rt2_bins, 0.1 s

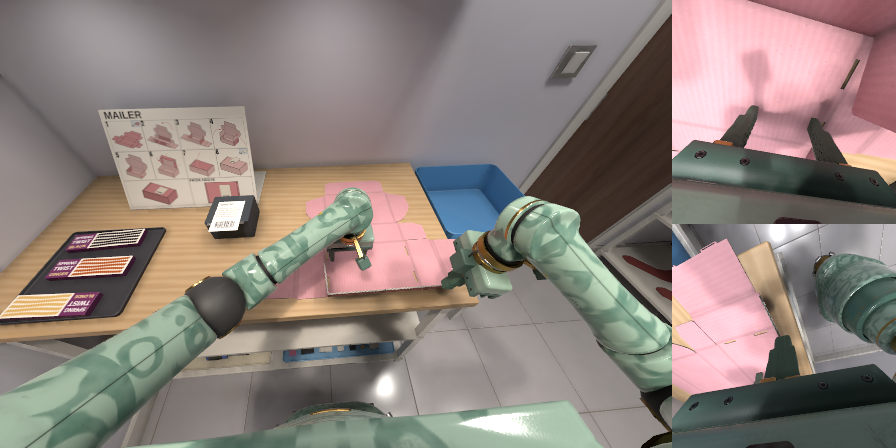R 340 -264 96, 11 18 -98, -99 12 -8, 0. L 479 -64 16, 14 0 -99, 0 100 0, 70. Base. Head -5 49. Camera 134 -6 544, 66 -5 -75, -8 -100 0

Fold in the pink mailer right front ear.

0 124 125 119 128 132 134 255 128 128 128 128 128 128 93 128 128 128 128 128
